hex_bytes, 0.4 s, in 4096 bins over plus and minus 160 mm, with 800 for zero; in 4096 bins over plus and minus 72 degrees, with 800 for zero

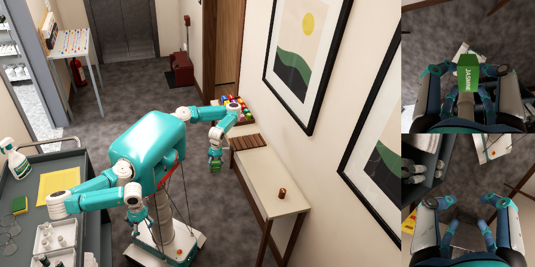R -267 1146 739, 0 100 -1, 99 0 -10, 59, tips 0 -36 123, 36 0 123, 0 36 123, -36 0 123. L 80 1270 1240, 0 100 -1, 75 -1 -66, 52, tips 0 33 123, 33 0 123, 0 -33 123, -33 0 123. Base. Camera 2276, 0 65 76, 100 1 0

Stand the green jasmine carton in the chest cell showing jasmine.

80181680A8008008008668008008008008008008008008008008008008097FB803800800800B3D80080080080080D80080080080080180D8007ED7F0811
